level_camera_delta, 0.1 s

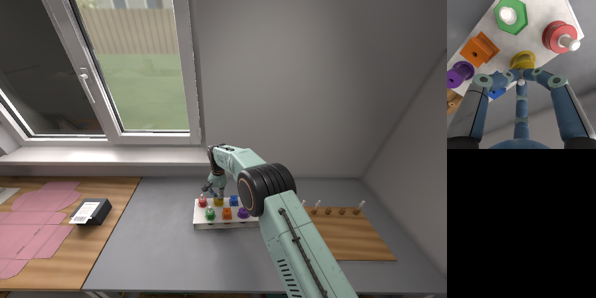R -26 674 548, -1 100 -4, -38 4 92, 8, tips 0 -12 146, 10 5 146, -11 7 146. Base. Camera 799, 0 58 81, 100 0 0

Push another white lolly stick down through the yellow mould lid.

R500500500500500500505t500497500i502501500m497501500 B500500500
